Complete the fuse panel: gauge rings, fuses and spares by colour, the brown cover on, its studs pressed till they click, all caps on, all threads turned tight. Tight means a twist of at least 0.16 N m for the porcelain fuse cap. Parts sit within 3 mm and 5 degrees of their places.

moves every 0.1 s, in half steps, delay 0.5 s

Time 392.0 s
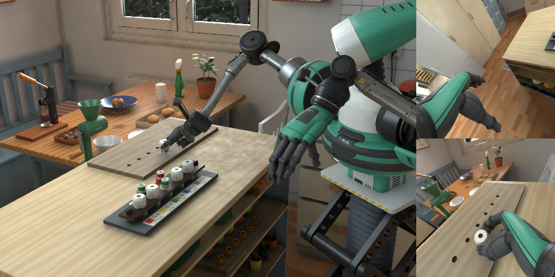C522 R460673663425565510524514596033t515521624i524568625m506569626r490543556l478542550e542589674 L545612481500600500586500551096t515512623i521394624m504394625r487393622l472396602e631600450

hold
R500502500t500511498i499495499m500494498
Rt500504500i500498500m500498500
Rt500499500i500501500m500501500
Rt500499500i500501500m500501500
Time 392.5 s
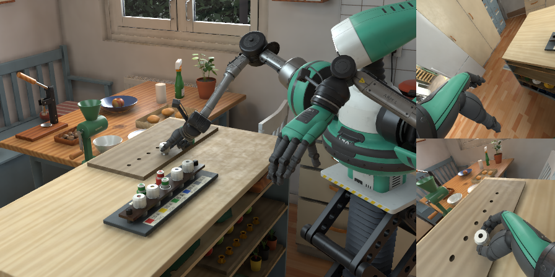C522 R460676663426567508525516595033t515521624i524568625m506569625r490543556l478542550e542590674 L545612481500600500586500551096t515512623i521394624m504394625r487393622l472396602e631600450

R500502500t500498500i500502500m500502500
Rt500498500i500503500m500502500
Rt500495500i500507500m500507500r500499501l500499501
R502496500t500492500i500511500m500510500r500499502
R506488501t500495500r500498506l501498505
R512474500r500499504l501499504
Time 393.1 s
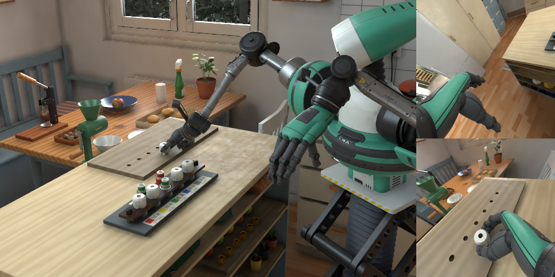C522 R460676663426567508525516595036t515519625i524570626m506571626r490543556l478542550e541591674 L545612481500600500586500551096t515512623i521394624m504394625r487393622l472396602e631600450

R520454497i500501500r500499507l501499506
R524436496
R518422497r500499503l501499503
R512420500r500500502l500500502
R506450501l500500501
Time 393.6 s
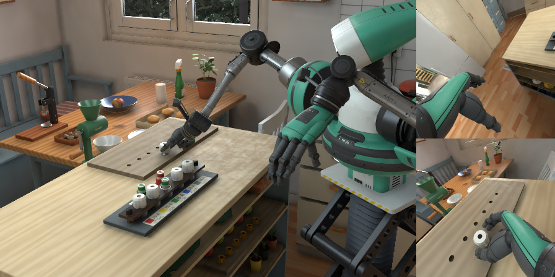C522 R461673663426567508525516595054t515512625i524581626m506581626r490541561l478540555e543587674 L545612481500600500586500551096t515512623i521394624m504394625r487393622l472396602e631600450

R500484500
hold
R498500500
Rt500499500i500501500
R500492502503496495500
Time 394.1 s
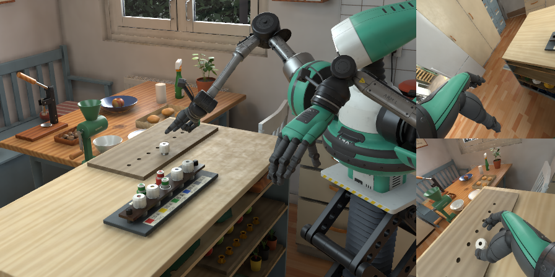C522 R466656662426567508525516596055t515512625i524581626m506582626r490540566l479539559e551574671 L545612481500600500586500551096t515512623i521394624m504394625r487393622l472396602e631600450

R499486504504492489500
R496484511506490483500
R493482517507486479500
R491484524507486477500
R490490528507486477500
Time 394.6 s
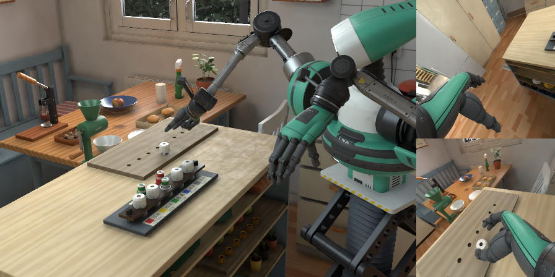C522 R466656662427568507525516596055t515512625i524582626m506582626r490541566l479539559e552573671 L545612481500600500586500551096t515512623i521394624m504394625r487393622l472396602e631600450

R488496530507486477500
R488500530505486477500
R488506530505486477500
R490512528505486477500
R492516526505486477500
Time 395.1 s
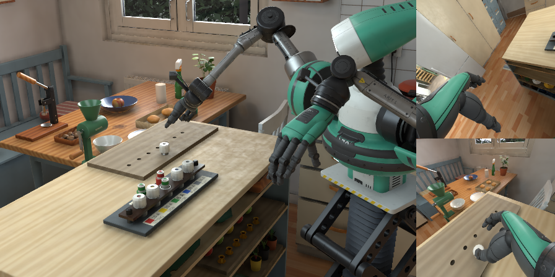C522 R464652666439579504515507599056t515511625i524582626m506582626r490541566l479539559e554569670 L545612481500600500586500551096t515512623i521394624m504394625r487393622l472396602e631600450

R491518524505486477500
R491522520504488475500
R492526515502488475500
R494528513502488475500
R494528511502488475500
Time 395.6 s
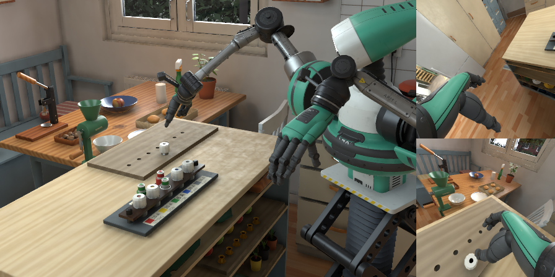C522 R462654674458591501502500600056t515511625i524582626m506582626r490541566l479539559e553570669 L545612481500600500586500551096t515512623i521394624m504394625r487393622l472396602e631600450

R495524507502488475500
R496520503500488476500
R496514501501490480500
R496510501502494486500
R500504500501496492500
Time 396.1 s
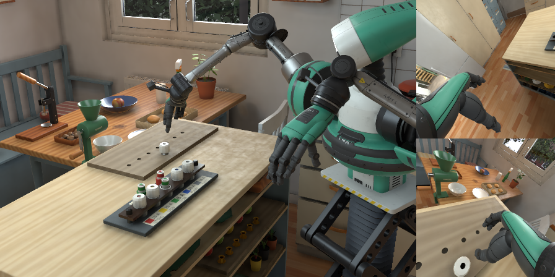C522 R461661679481598500490498599056t515511625i524582626m506582626r490541566l479539559e547575670 L545612481500600500586500551096t515512623i521394624m504394625r487393622l472396602e631600450

R500500500
hold
hold
B501501500
B506507500
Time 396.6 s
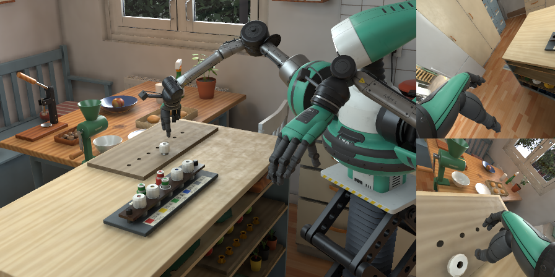C522 R460666679500600500481500598056t515511625i524582626m506582626r490541566l479539559e541581669 L545612481500600500586500551096t515512623i521394624m504394625r487393622l472396602e631600450

B514518500
B522527500
R500494486 B524529500
B519524500
B510513500
hold
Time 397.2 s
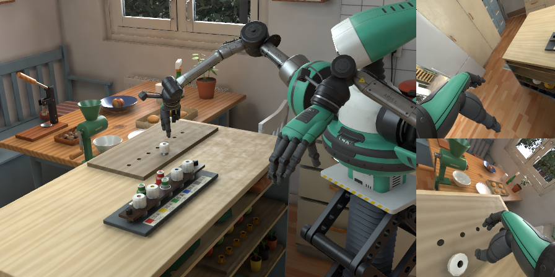C522 R460666679500600499481501598056t515511625i524582626m506582626r490541566l479539559e541581668 L545612481500600499586501551096t515512623i521394624m504394625r487393622l472396602e631600448

hold
hold
hold
hold
hold
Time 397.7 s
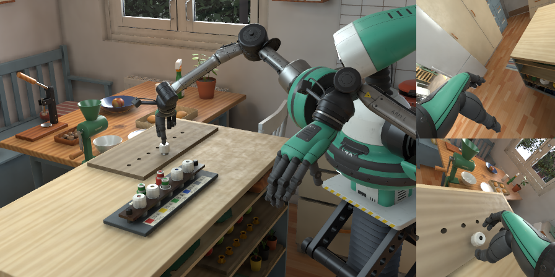C522 R458665660500600501481499598056t515511625i524582626m506582626r490541566l479539559e539581652 L542614461500600501586499551096t515512623i521394624m504394625r487393622l472396602e628600433

hold
hold
hold
R502518498t500501500i500498500m500498500
R501534496t500505500i500495500m500494500
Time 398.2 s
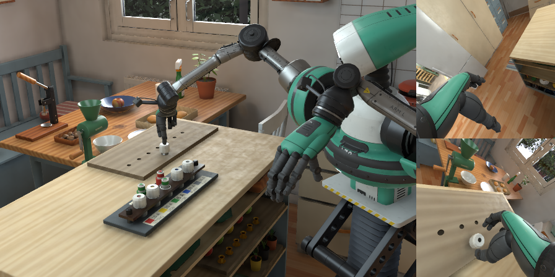C522 R458666662500600500481500598056t515511625i524582626m506582626r490541566l479539559e539581652 L543613463500600500586500551096t515512623i521394624m504394625r487393622l472396602e628600433

R502536498
R500526502t500505500i500495500m500494500
R500514502t500504500i500494500m500494500
Rt500504500i500494500m500494500
Rt500504500i500494500m500494500
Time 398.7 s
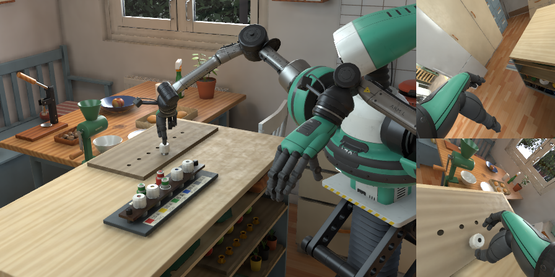C522 R458667663500600500481500598055t515511625i524582626m506581626r490541566l479539559e539581653 L543612464500600500586500551096t515512623i521394624m504394625r487393622l472396602e628600433

Rt500505500i500494500m500494500
Rt500505500i500494500m500497500
Rt499500500i500494500m500499499
Rt500506499i499497499m500495498
R502490500t501513497i499495498m500492497r500500497l500500498
